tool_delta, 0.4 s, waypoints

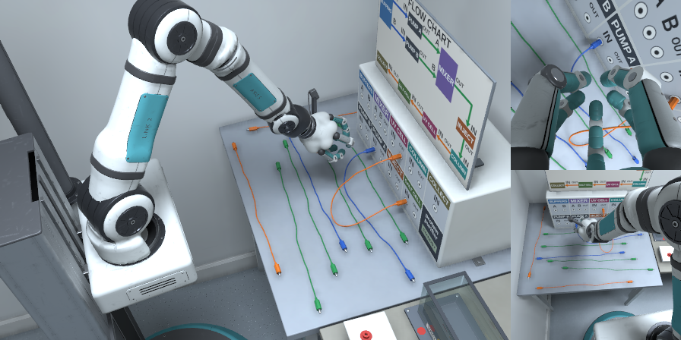R 116 1015 1051, 58 74 35, 43 9 -90, 28, tips 0 -22 147, 21 -7 147, 13 18 147, -13 18 147, -21 -7 146. Camera 1170, -7 72 69, 99 10 0

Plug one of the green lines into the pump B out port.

R488429529513483471496t500503500i497501500m499498499r502498499l502501499
